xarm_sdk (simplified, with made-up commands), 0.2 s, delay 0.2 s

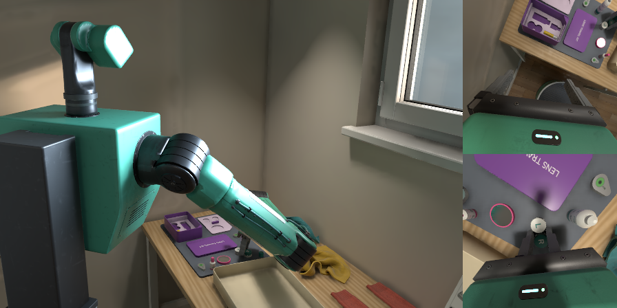R 568 -271 30, 1 20 -98, 100 -7 0, 27. L 475 140 219, 35 -24 -91, -53 -85 2, 110. Base. Camera -774 -633 812, 92 28 -28, 30 -95 2
right.set_servo_cartesian([567.9, -270.7, 30.4, -179.9, -11.6, 85.9])
right.set_gripper_position(205)
left.set_servo_cartesian([475.3, 140.4, 218.7, 178.6, -25.0, -31.6])
left.set_gripper_position(850)
base.move(0.0, 0.0, 0.0)

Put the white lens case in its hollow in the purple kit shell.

right.set_servo_cartesian([572.4, -255.1, 86.9, -180.0, -11.6, 84.1])
right.set_gripper_position(178)
left.set_servo_cartesian([475.2, 140.3, 218.8, 178.6, -25.1, -31.6])
